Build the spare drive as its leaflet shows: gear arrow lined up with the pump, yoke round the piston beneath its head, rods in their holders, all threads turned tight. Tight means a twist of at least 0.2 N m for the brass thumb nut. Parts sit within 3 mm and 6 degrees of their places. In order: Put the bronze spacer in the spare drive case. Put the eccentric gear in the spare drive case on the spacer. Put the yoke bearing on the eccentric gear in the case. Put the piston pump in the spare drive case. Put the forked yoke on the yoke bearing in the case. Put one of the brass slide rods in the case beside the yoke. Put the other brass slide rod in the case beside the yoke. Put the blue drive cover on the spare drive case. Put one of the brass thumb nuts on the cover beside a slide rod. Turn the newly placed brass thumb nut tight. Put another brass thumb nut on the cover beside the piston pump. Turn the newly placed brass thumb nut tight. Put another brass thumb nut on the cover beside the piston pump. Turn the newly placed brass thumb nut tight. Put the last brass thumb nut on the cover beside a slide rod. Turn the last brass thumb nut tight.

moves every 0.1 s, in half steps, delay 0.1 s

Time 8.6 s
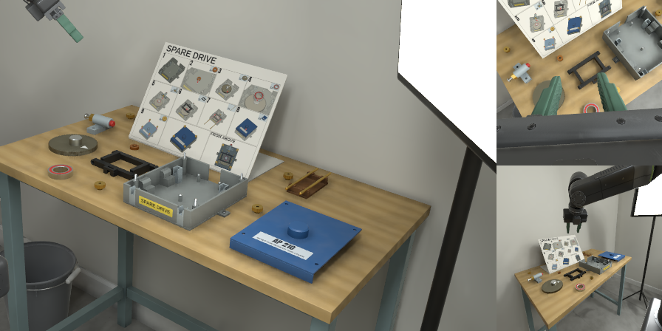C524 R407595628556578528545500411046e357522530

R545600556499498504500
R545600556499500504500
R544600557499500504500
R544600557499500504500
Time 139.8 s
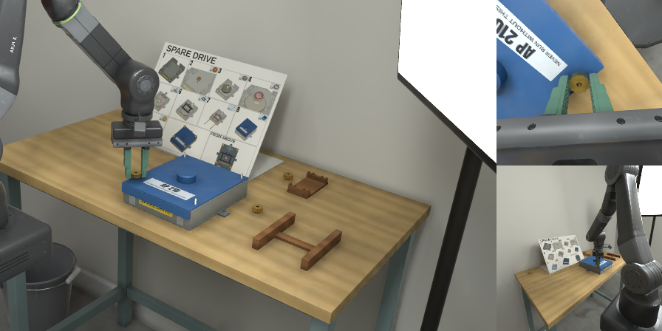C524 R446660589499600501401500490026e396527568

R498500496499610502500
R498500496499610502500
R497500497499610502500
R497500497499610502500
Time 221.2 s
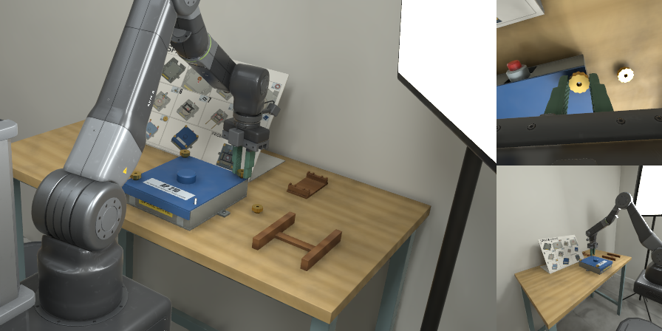C524 R509660603500600499574499433025e465542547

R500500500500538500500
R500500500500582500500
R498500499501606498500
R498500499501610498500
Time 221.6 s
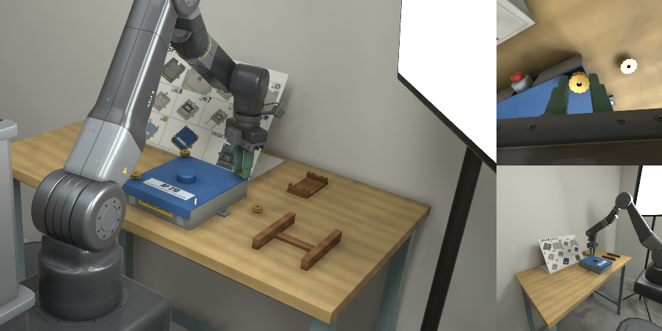C524 R509660603500600499542499409025e466542547

R498500499500610500500
R498500499500610500500
R498500499500610500500
R500500497500610500500
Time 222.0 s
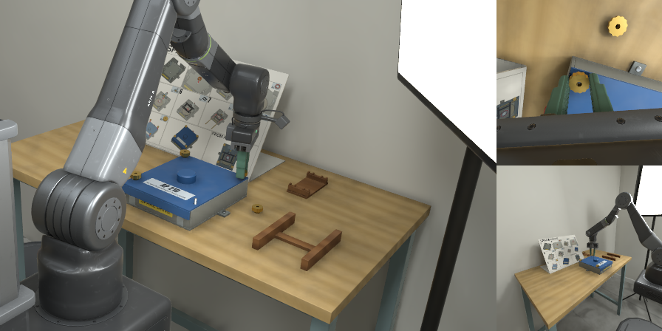C524 R509660603500600500460500408025e466542547

R500500497498610499500
R500500497498610499500
R500500497500610500500
R498500496500610500500
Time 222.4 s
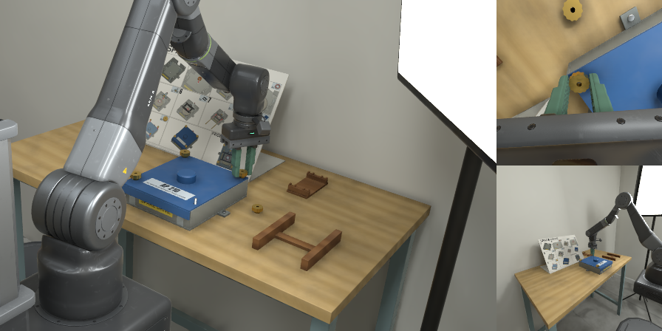C524 R509660603500600500405500468025e466542547

R497500497500610500500
R497500497500610500500
R497500497500610500500
R497500497500610500500
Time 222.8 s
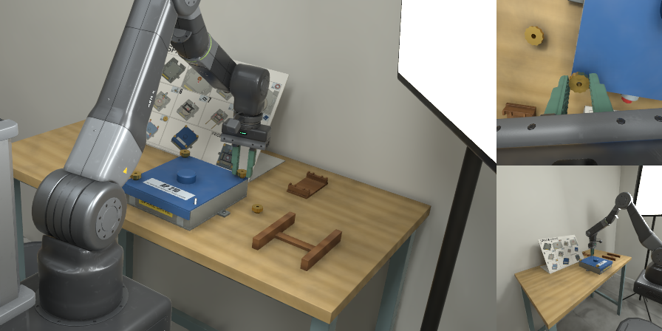C524 R509660603500600500413500549025e466542547

R497500497498610499500
R497500497498610499500
R497500497500610500500
R497500497500610500500
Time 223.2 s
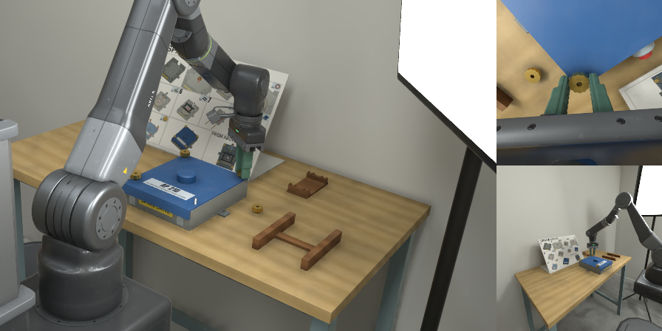C524 R509660603500600500478500598025e466542547

R496500499500610500500
R496500499500610500500
R496500499500610500500
R496500499500610500500
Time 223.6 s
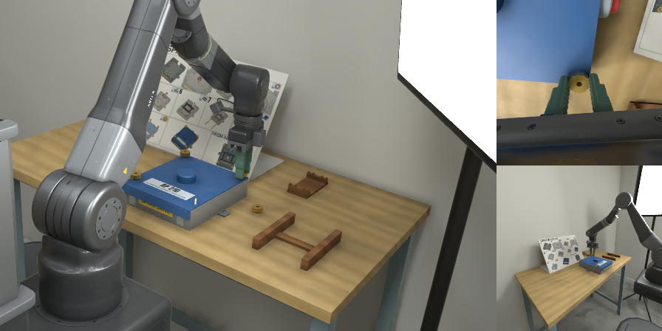C524 R509660603500600500558500581025e466542547

R496500499500610500500
R497500500500608500500
R497500500500572500500
R497500500500528500500
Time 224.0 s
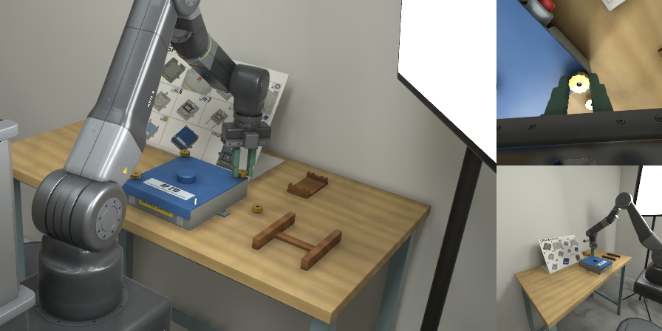C524 R509660603500600500599500516025e466542547

hold
hold
R498498499500500500500
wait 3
R498498499500500500510
R498498499500500500509
hold
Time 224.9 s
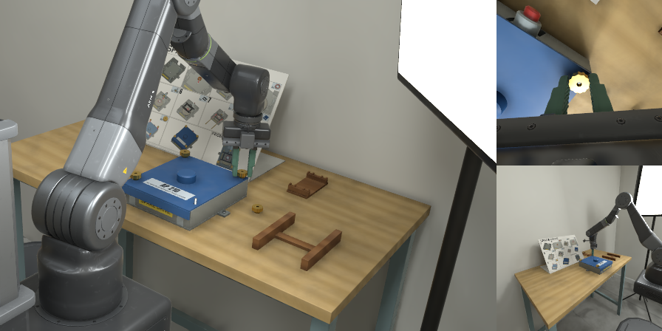C524 R509660603500600500600500509025e466542547

hold
hold
hold
hold
R498500499500470500500
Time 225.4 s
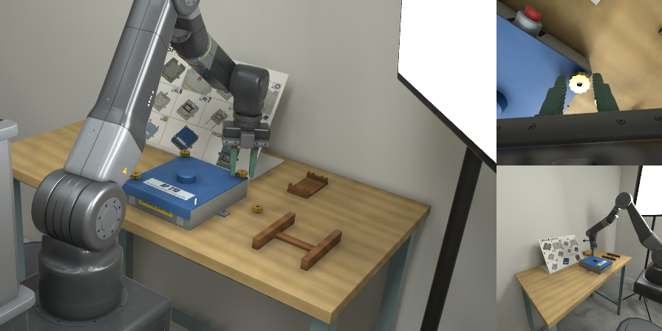C524 R509660603500600499600500509034e466542547

R498500499500424500500
R498500499500398500500
R498500499500392500500
R498500499500390500500
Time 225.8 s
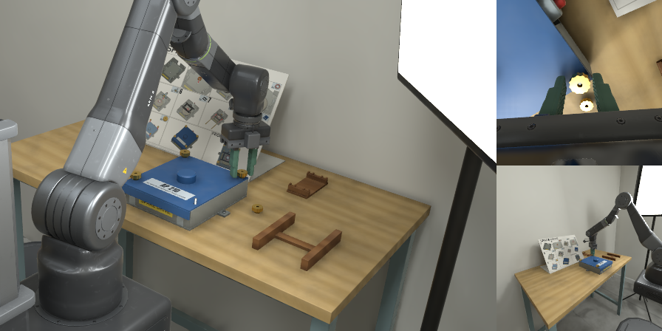C524 R509660603500600499578500562034e465542547

R498498499502390501500
R500498497500390503500
R501498498500390500500
R500500500500390500500
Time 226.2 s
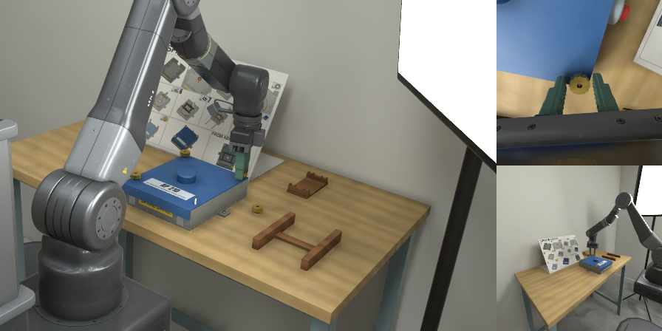C524 R509660603499600499506501600034e466542547

R498498499500390500500
R500498497500390500500
R500498497500390500500
R498500499500390500500
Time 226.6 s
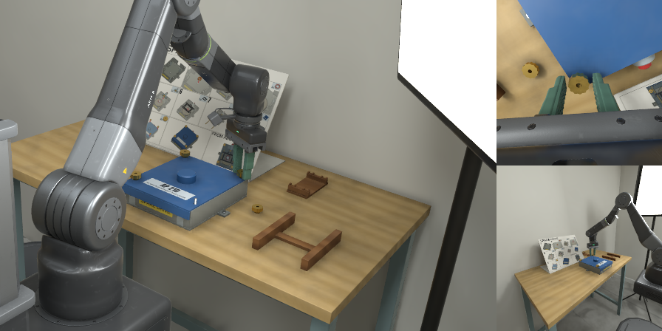C524 R509660603500600499430500571034e466542547

R498500499500390500500
R498498499500390500500
R500498497500390500500
R500498497500390500500
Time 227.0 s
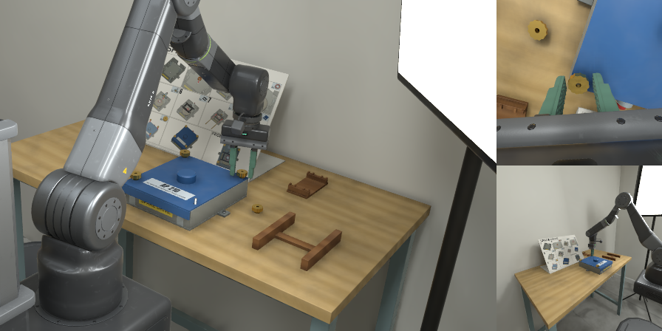C524 R509660603500600499400500495034e466542547

R498498499500390500500
R498498499500390500500
R498498499500390500500
R500500497500390500500
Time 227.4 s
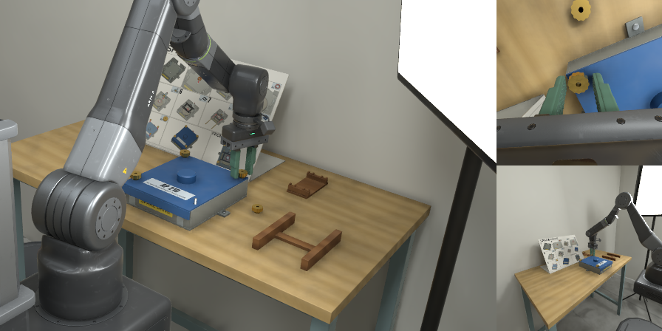C524 R509660603500600499437500422034e465542547

R500500497500390503500
R501498498500390503500
R500498500500390500500
R498498499501390498500
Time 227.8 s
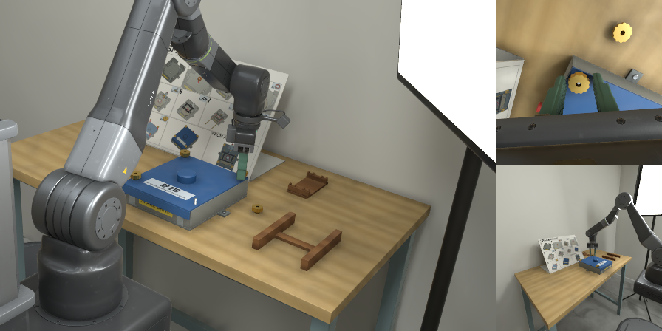C524 R509660603499600499515499401034e466542547

R498498499502392501500
R500498497502420501500
R500500497500464500500
hold
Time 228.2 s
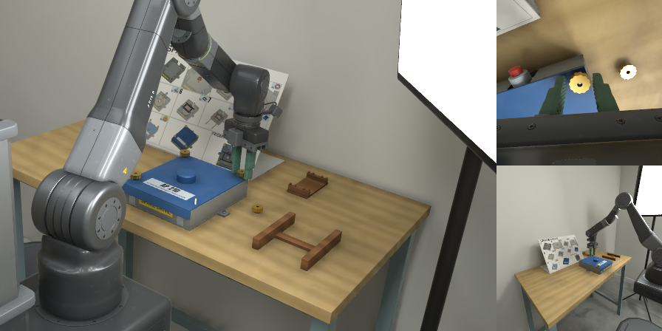C524 R509660603500600499573500432034e466542547

R498498499500500500466
hold
hold
hold
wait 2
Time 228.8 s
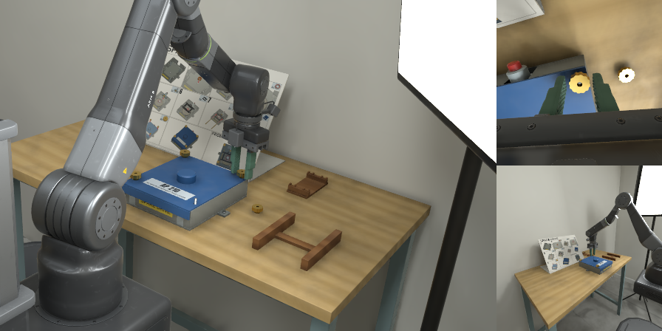C524 R509660603500600499574500433033e466542547

hold
hold
hold
R500500500500530500500
R500500500501574498500
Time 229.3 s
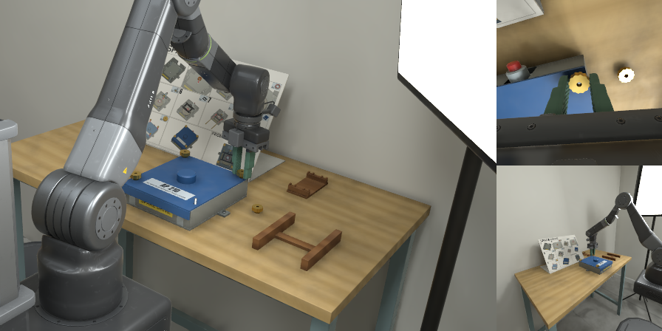C524 R509660603499600499568500426026e466542547

R500500500501602498500
R498500499500610500500
R498500499500610500500
R498500499498610499500
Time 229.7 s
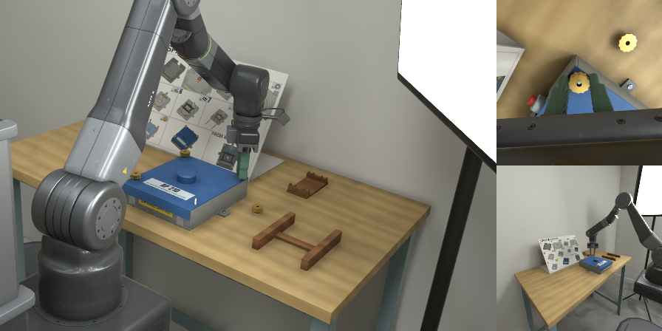C524 R509660603500600500494500400026e466542547

R498500499498610499500
R500500497500610500500
R500500497500610500500
R500500497500610500500
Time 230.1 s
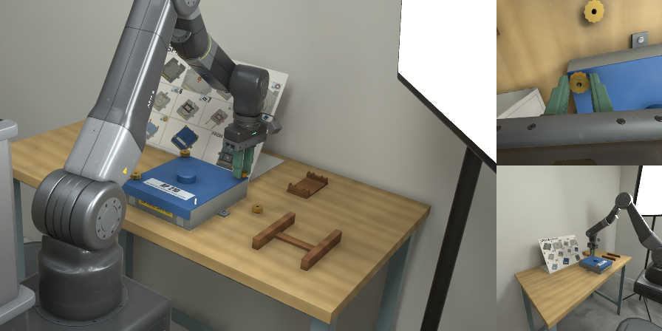C524 R509660603500600500422500437026e466542547

R500500497500610500500
R498500496500610500500
R498500496498610499500
R497500497498610499500
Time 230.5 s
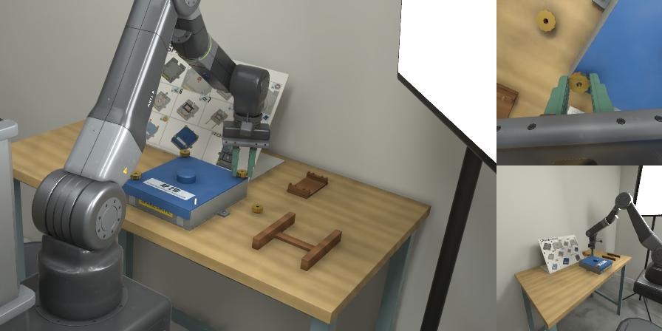C524 R509660603500600500401500516026e466542547

R497500497500610500500
R497500497500610500500
R497500497500610500500
R497500497500610500500
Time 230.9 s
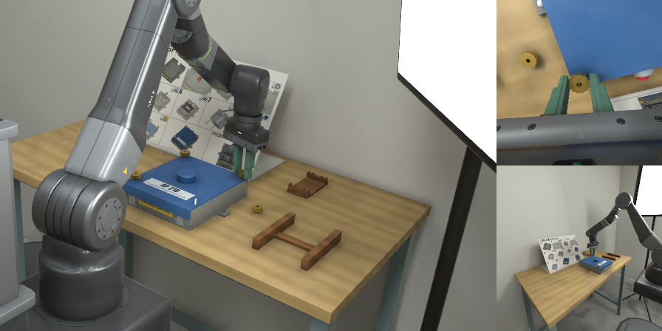C524 R509660603500600500446500584026e466542547

R497500497500610500500
R497500497500610500500
R497500497500610500500
R496500499500610500500
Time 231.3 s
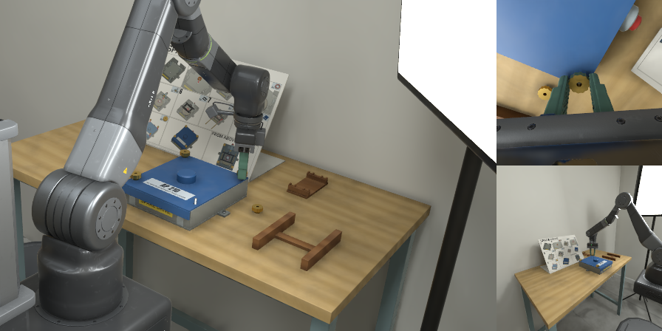C524 R509661603500600500526500596026e466542547

R496500499500610500500
R496500499500610500500
R496500499499610502500
R497500500499610502500
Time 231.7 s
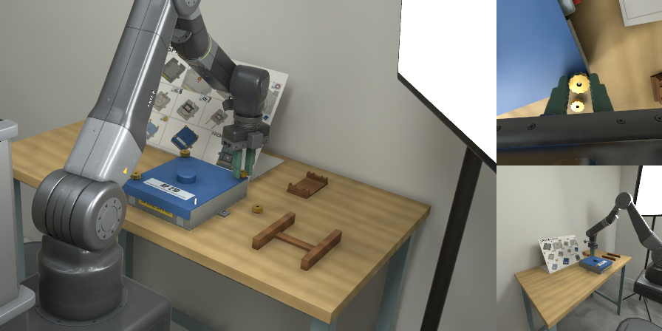C524 R509661603500600500589500545026e466542547

R497500500500580500500
R497500500500536500500
hold
hold
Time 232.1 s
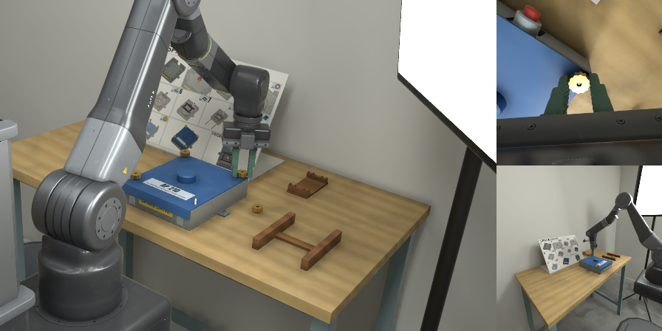C524 R509661603500600500600500509026e466542547

R498498499500500500500
hold
hold
hold
R498498499500500500510
R498498499500500500508
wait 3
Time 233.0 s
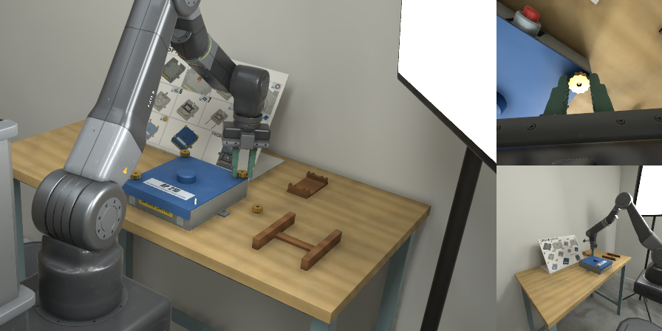C524 R509661603500600499600500509036e466542547

hold
R500500497500494500500
R498500499500460500500
R498500499500420500500
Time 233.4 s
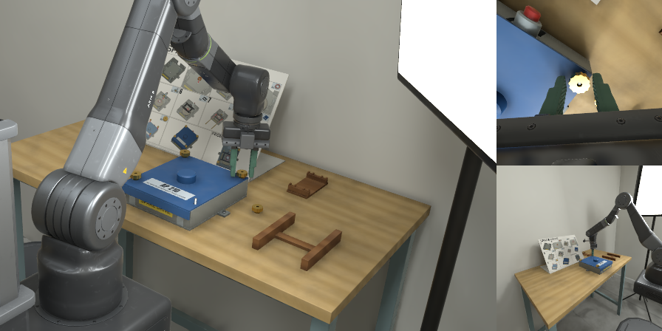C524 R509661603500600499599500515034e466542547

R498500499500402500500
R498498499500398500500
R498498499502398501500
R498498499502398501500
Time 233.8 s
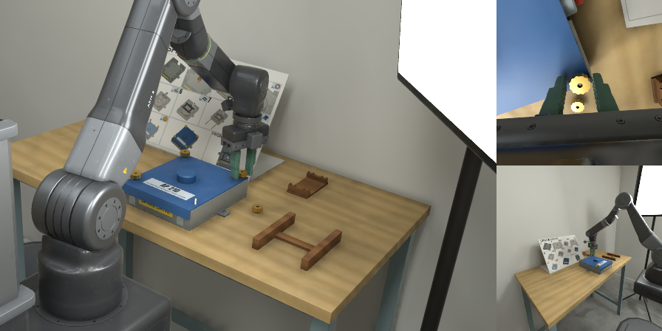C524 R509661603500600499563500577034e466542547

R501498498500398500500
R500498500500398500500
R498498499500398500500
R500498497500398500500
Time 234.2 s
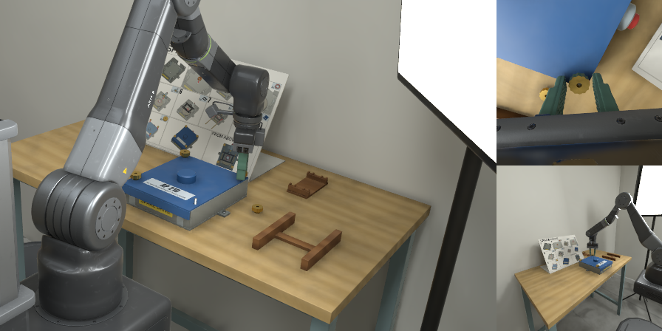C524 R509661603500600500491500600034e466542547

R500498497500398500500
R498500499500398500500
R498500499500398500500
R498498499500398500500
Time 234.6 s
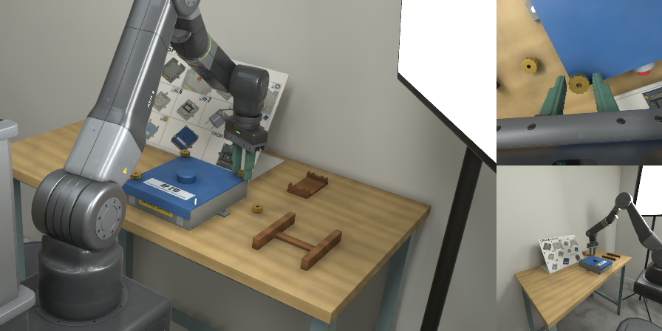C524 R509661603500600500423500564034e466542547

R500498497500398500500
R500498497500398500500
R500498497500398500500
R498498499500398500500
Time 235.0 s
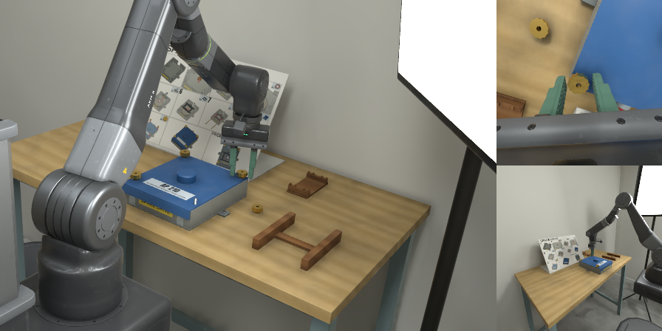C524 R509661603500600500400500492034e466542547

R498498499500398500500
R500498500500398500500
R500498500500398500500
R500500497500398500500
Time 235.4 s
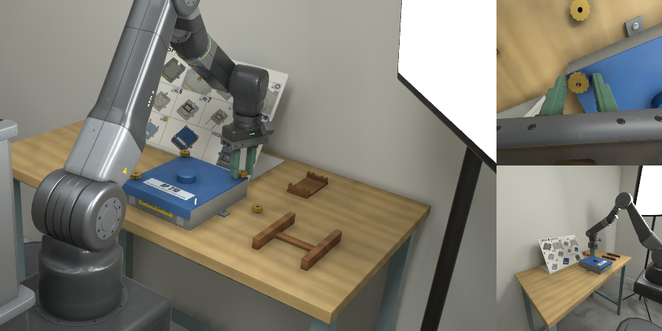C524 R509660603500600499435500424034e466542547

R500498497500398500500
R500498497500398500500
R498498499502398501500
R498498499502398501500
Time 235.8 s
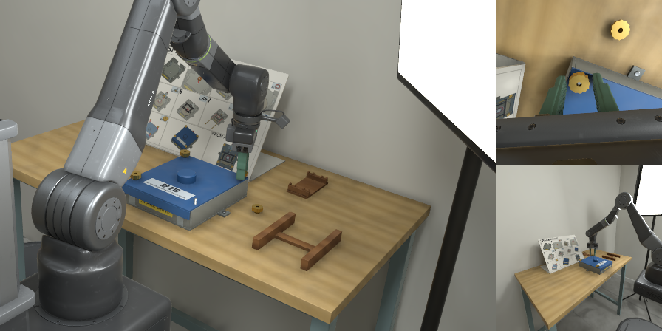C524 R509660603500600499507499400034e466542547

R498498499500398500500
R500498497500402500500
R498500499500438500500
R500498500500478500500
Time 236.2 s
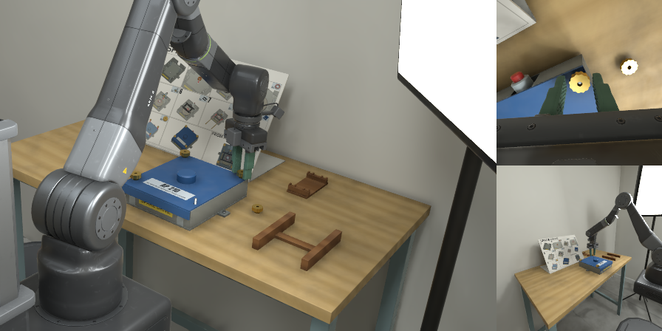C524 R509660603500600499571500430034e466542547

hold
R500498497500500500466
hold
hold
hold
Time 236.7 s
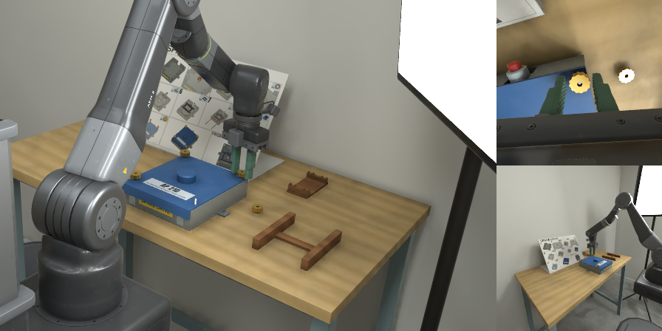C524 R509660603500600499574499433034e466542547

hold
hold
R498500499500506500500
R498500499500542500500
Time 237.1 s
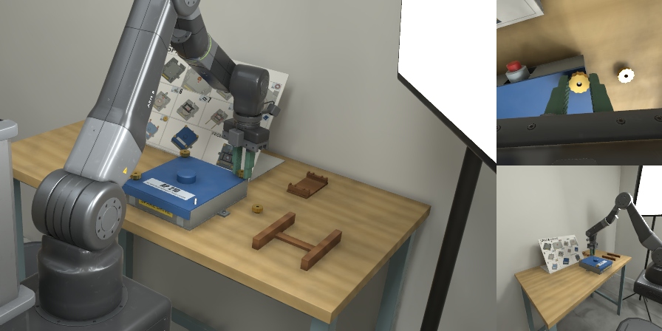C524 R509660603500600499574499432026e466542547

R498500499500584500500
R498500499500606500500
R498500499501610498500
R498500499501610498500
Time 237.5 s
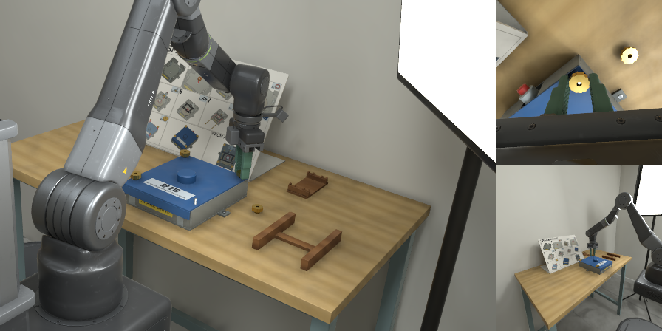C524 R509660603500600499519499402026e466542547

R498500499500610500500
R498500499500610500500
R498500499500610500500
R498500499500610500500
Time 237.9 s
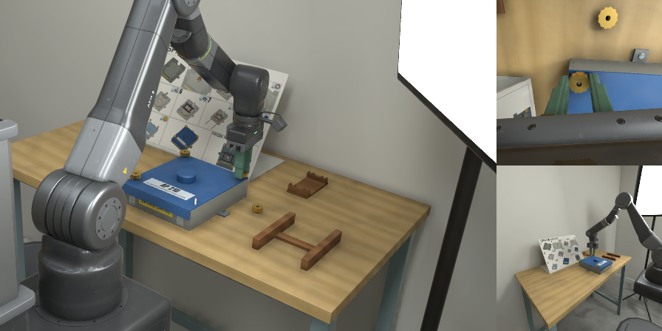C524 R509660603500600500440500420026e466542547

R498500499500610500500
R498500499500610500500
R498500499500610500500
R497500497498610499500
